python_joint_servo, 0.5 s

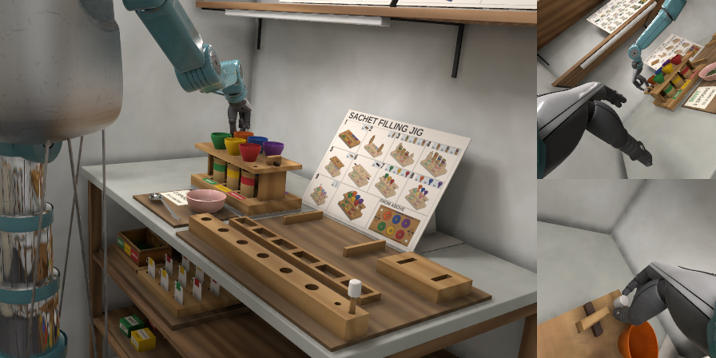R joints 42 13 -19 52 10 -54 21, 625 -275 154, 1 1 -100, 99 -17 1, 16, tips 15 25 124, 15 68 126, 7 44 70. L joints 17 31 -28 97 81 -41 -50, 464 101 231, 27 -44 -86, -45 73 -51, 96, tips 15 12 123, 21 -106 124, 4 -106 125. Torso joints 524. Base. Camera -1029 -821 495, 93 25 -26, 28 -96 7
right.servo_j([0.728, 0.219, -0.337, 0.912, 0.172, -0.938, 0.367])
right.gripper.move(0.016)
right.move_thumb(0.015, 0.025, 0.124)
right.move_index(0.015, 0.068, 0.126)
right.move_middle(0.007, 0.044, 0.070)
left.servo_j([0.297, 0.550, -0.491, 1.698, 1.413, -0.721, -0.875])
left.gripper.move(0.096)
left.move_thumb(0.015, 0.012, 0.123)
left.move_index(0.021, -0.106, 0.124)
left.move_middle(0.004, -0.106, 0.125)
torso.move(0.524)
base.move(0.000, 0.000, 0.000)

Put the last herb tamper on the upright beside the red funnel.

right.servo_j([0.679, 0.277, -0.309, 1.172, 0.185, -1.141, 0.388])
right.move_index(0.015, 0.069, 0.126)
right.move_middle(0.007, 0.043, 0.074)
left.servo_j([0.297, 0.550, -0.491, 1.699, 1.411, -0.720, -0.874])
